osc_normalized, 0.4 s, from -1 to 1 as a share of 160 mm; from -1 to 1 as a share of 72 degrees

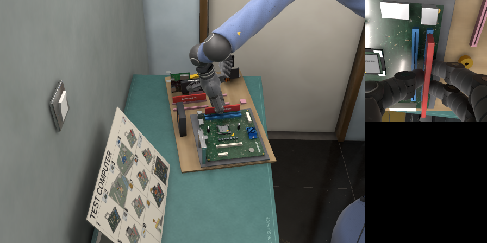R 834 -62 862, -26 -12 -96, 23 -97 6, 1, tips 0 -11 175, 15 12 177, -15 12 177. Base. Camera 830 1218 1939, 8 -74 -67, -100 -9 -3

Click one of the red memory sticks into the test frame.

[0.003, -0.003, -0.026, 0.000, 0.000, 0.000, 1.00, 0.000, 0.000, 0.000, 0.000, 0.000, 0.000, 0.000, 0.000, 0.000, 0.000, 0.000, 0.000]
